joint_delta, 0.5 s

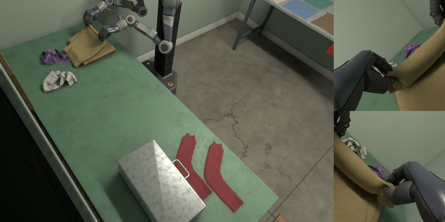R joints 17 -8 -4 119 32 -45 -38, 493 -206 921, 58 5 -81, 79 22 58, 2, tips 18 44 122, 21 61 126, 3 60 126, -12 54 122, -27 56 109. L joints 36 26 -91 109 -31 -60 53, 499 -13 922, 58 -8 -81, -78 26 -58, 2, tips 17 -45 122, 22 -62 126, 4 -62 125, -13 -56 122, -27 -58 109. Torso joints 574. Base. Camera 1161 1292 2041, -44 -39 -80, -75 65 10

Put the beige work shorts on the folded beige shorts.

R481390540479650604327499t501521490i499483493m501491496r500499500l500500500 L668466280485357539609498t501480490i498519493m500507497r500501500l500500500 B500500500
